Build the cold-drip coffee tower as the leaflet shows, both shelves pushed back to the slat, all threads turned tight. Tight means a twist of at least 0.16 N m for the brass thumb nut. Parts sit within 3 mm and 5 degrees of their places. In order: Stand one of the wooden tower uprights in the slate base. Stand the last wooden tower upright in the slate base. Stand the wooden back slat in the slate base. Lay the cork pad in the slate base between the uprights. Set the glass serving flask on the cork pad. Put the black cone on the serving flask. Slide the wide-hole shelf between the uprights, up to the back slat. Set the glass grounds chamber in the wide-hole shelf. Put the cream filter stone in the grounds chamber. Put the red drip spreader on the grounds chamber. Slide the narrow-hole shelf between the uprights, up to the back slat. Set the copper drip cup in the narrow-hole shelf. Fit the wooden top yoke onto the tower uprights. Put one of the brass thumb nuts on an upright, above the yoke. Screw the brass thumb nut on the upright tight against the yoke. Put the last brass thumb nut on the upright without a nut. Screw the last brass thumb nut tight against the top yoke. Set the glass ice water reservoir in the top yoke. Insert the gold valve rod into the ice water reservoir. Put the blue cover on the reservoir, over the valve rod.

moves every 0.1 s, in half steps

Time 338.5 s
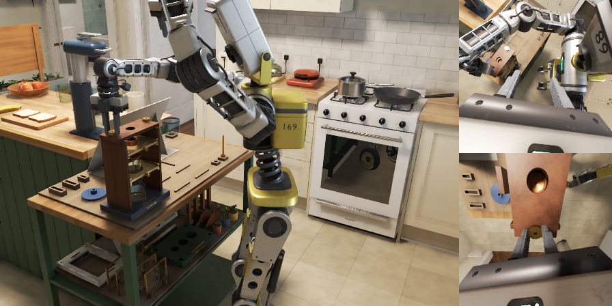C523 R402622580500600499596500473025e450579633 L461540565507582557599500487060e480551495

R500500502500536500500
R500500502500528500500
hold
R500500500
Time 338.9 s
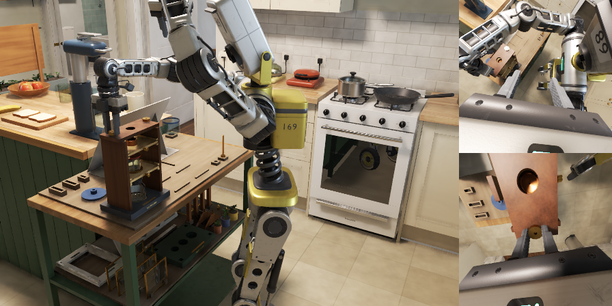C523 R402622580500600499590500457025e450579633 L461540565507582557599500487060e480551495

hold
R500500500502500500511
R500500500500498500500
R500500500500488500500
R500500500500452500500
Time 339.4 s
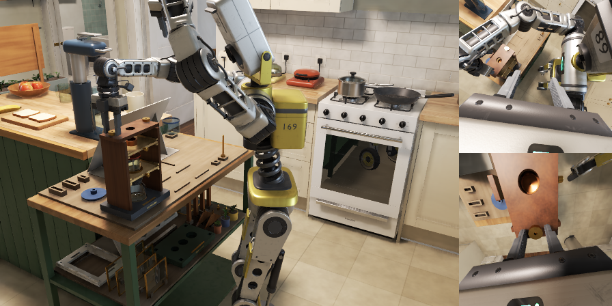C523 R402622580500600499591500460036e450579633 L461540565507582557599500487060e480551495

R502500500500414500500
R502500500500392502500
R500502500500386502500
R498502500500384500500
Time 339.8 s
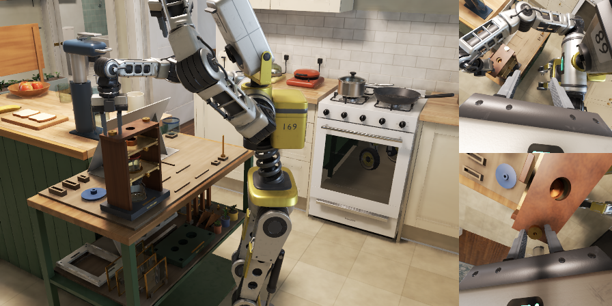C523 R402622580499600500598501519036e450579634 L461540565507582557599500487060e480551495

R500500500502384500500
R500500500500384502500
R500502500500384500500
R500502500500384500500
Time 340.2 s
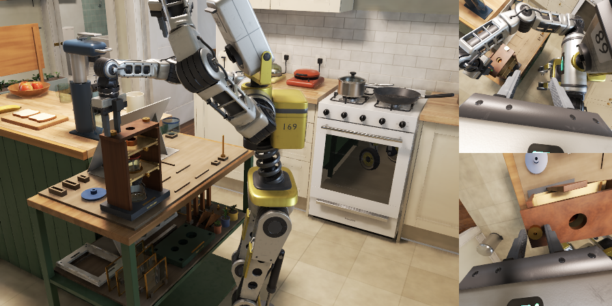C523 R402623580500600500541500591036e450580633 L461540565507582557599500487060e480551495

R500500500500392500482
R500500500500434502500
hold
hold
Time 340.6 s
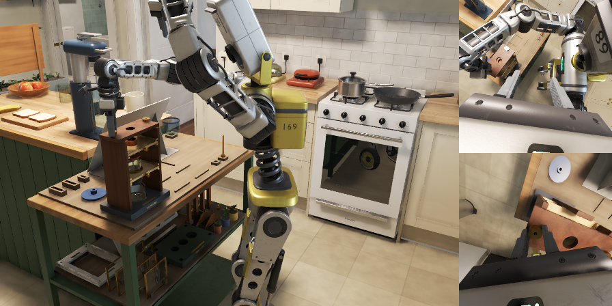C523 R402623580499600500491500600027e449581634 L461540565507582557599500487060e480551495

hold
R500500500500532500500
R500500500500564500500
R500500500500576500500
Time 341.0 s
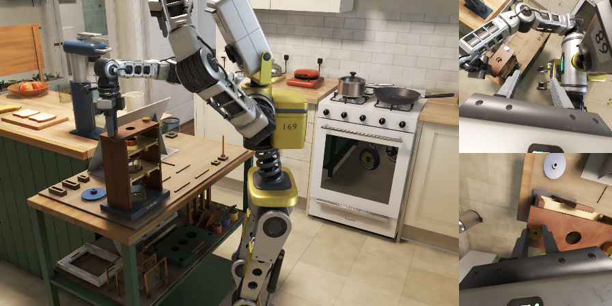C523 R402623580499600500514500599027e449581634 L461540565507582557599500487060e480551495

R500500500500576500500
R498500500500576500500
R498500500500570500500
R500500500500544500500
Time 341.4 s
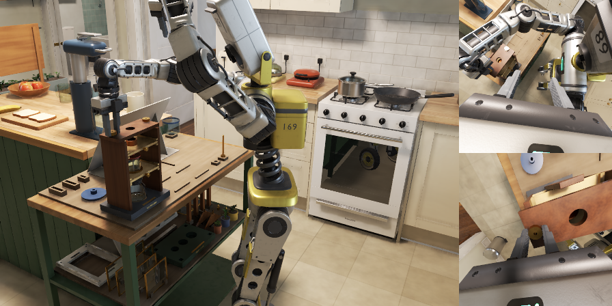C523 R402623580500600500558500581027e450580633 L461540565507582557599500487060e480551495

R500500500500518500500
hold
hold
R498500500500520500500
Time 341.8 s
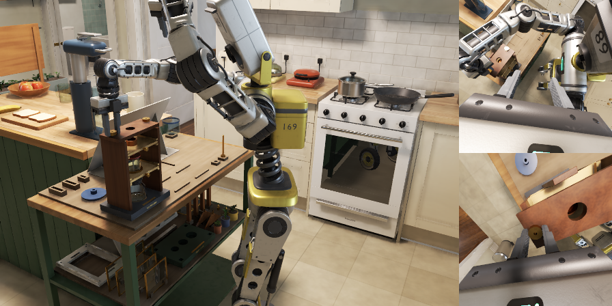C523 R402623580499600500569500572027e450580633 L461540565507582557599500487060e480551495

R498500500500538500500
R498500500500530500500
R500500500500512500500
hold
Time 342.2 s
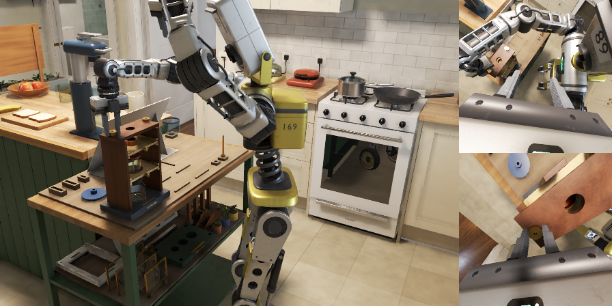C523 R402623580500600500581500558027e450580633 L461540565507582557599500487060e480551495

hold
R498500500500520500500
R498500500500538500500
R498500500500530500500
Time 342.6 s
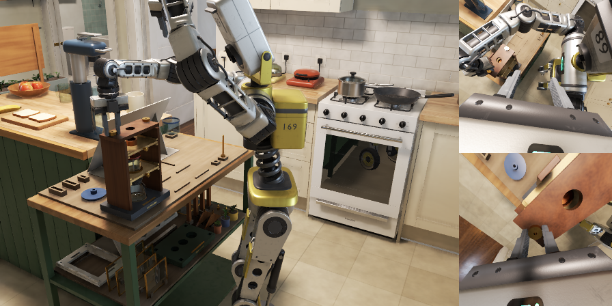C523 R402623580500600500589500546027e450580633 L461540565507582557599500487060e480551495

R498500500500512500500
hold
hold
R500500500500528500500
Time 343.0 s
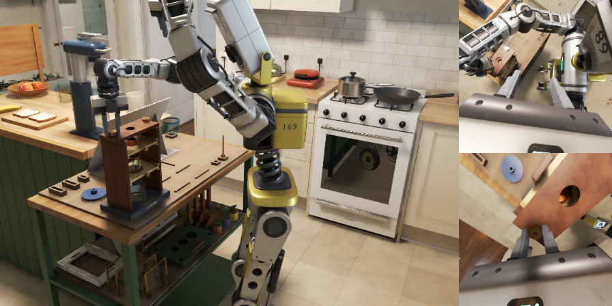C523 R402623580500600500591500541027e450580633 L461540565507582557599500487060e480551495

R498500500500556500500
R498500502500566500500
R498500502500562500500
R498500502500540500500
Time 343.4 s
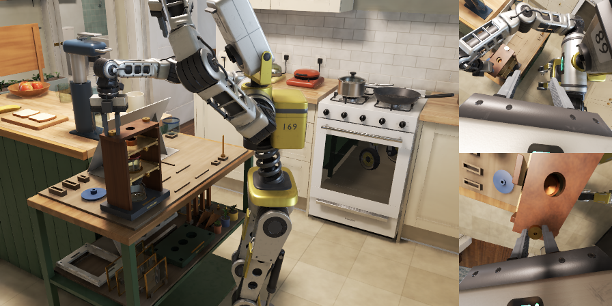C523 R402623580500600500600500500027e450579633 L461540565507582557599500487060e480551495

hold
hold
hold
R500500500500522500500
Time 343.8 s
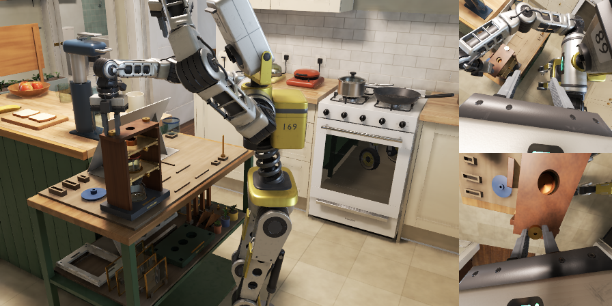C523 R402623580500600500600500493027e450579633 L461540565507582557599500487060e480551495

R500500500500540500500
R500500500500530500500
hold
hold
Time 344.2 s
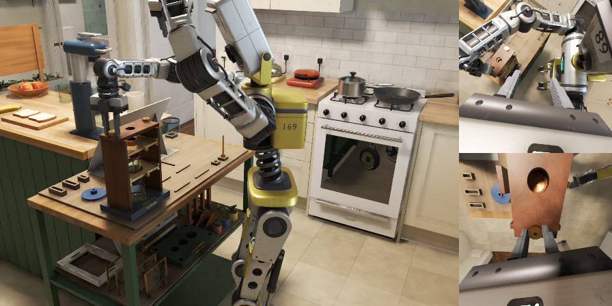C523 R402623580500600500597500474027e450579633 L461540565507582557599500487060e480551495

R498500502500522500500
R498500502500540500500
R498500502500530500500
hold
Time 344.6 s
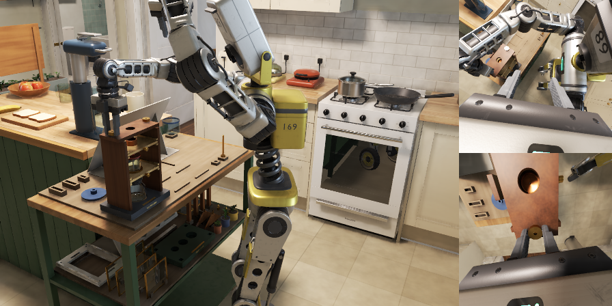C523 R402623580500600500590500457027e450579633 L461540565507582557599500487060e480551495

hold
R500500500500498500510
R500500500500488500509
R500500500500452500500
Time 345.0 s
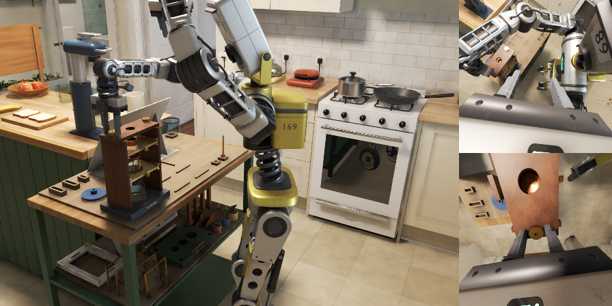C523 R402623580500600500591500459037e450579633 L461540565507582557599500487060e480551495

R500500500500414500500
R500500500500392502500
R500500500500386502500
R500500500500386500500
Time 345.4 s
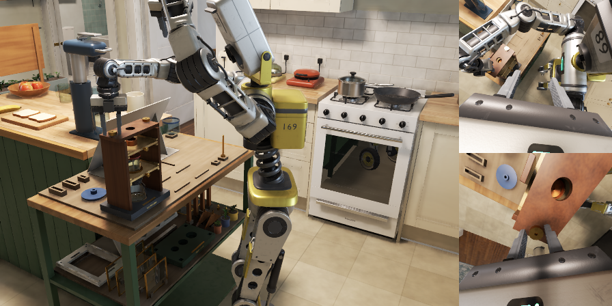C523 R402623580499600500598501519036e450580633 L461540565507582557599500487060e480551495

R500500500502386500500
R500500500500384500500
R502500500500384500500
R500500500500386500500
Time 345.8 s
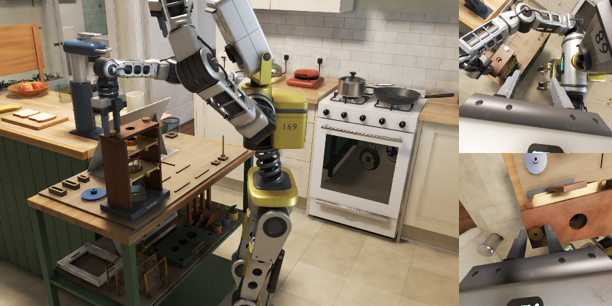C523 R402623580500600500542500591036e450580633 L461540565507582557599500487060e480551495

R500500498500386500500
R500500498500384500500
R500500500500384500500
R500500500500386500500
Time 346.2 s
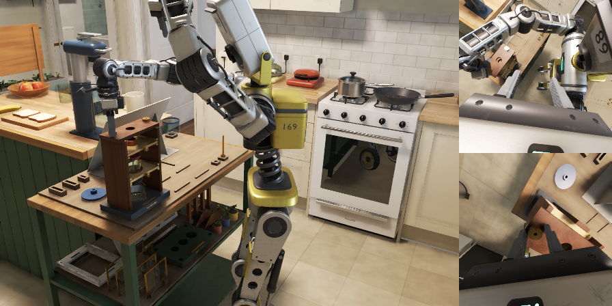C523 R402623580500600500460500592036e449581633 L461540565507582557599500487060e480551495

R500500500500386500500
R500500500500384500500
R500500500500384500500
R500500500500386500500
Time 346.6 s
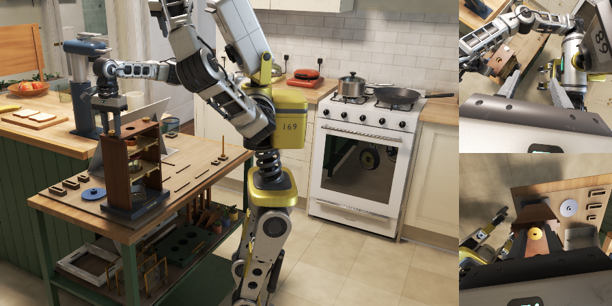C523 R402623580500600500409500541036e449582632 L461540565507582557599500487060e480551495

R500500500500386500500
R500500500500386500500
R500500500500384500500
R500500500500384500500
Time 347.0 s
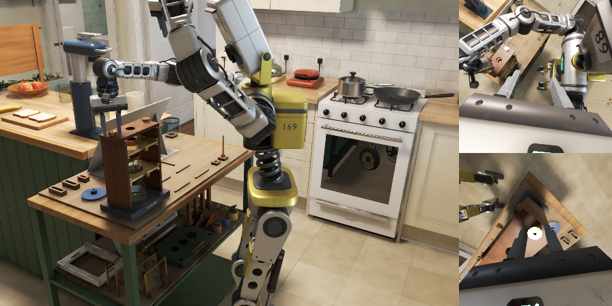C523 R402623580500600500408500460036e449582632 L461540565507582557599500487060e480551495

R500500500500386500500
R500500500500386500500
R500500502500386500500
R500500502500384500500
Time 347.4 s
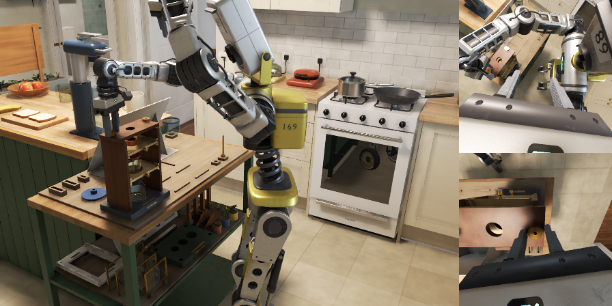C523 R402623580500600500479500402036e449582632 L461540565507582557599500487060e480551495

R500500500500392500482
R500500498500434500500
R500500500500480500500
hold
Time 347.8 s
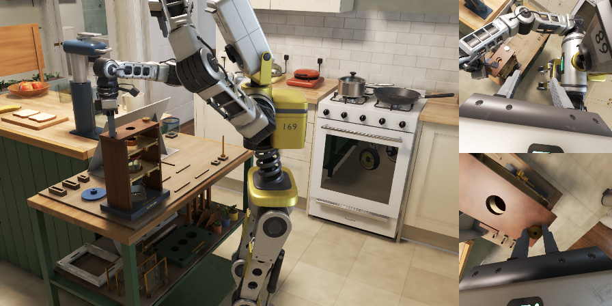C523 R402623580500600500529500404027e449582632 L461540565507582557599500487060e480551495

hold
R500500500500530500500
R500500500500560500500
R500500500500572500500
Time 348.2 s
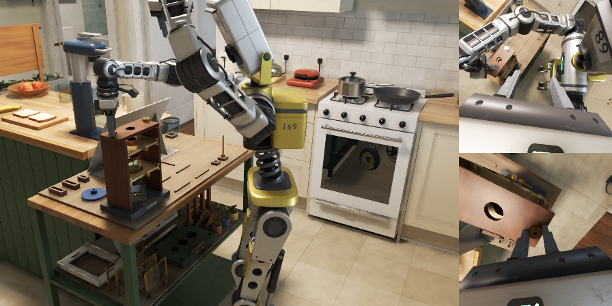C523 R402623580500600500507500400027e449582632 L461540565507582557599500487060e480551495

R500500500500572500500
R500500500500574500500
R500500500500574500500
R500500500500572500500
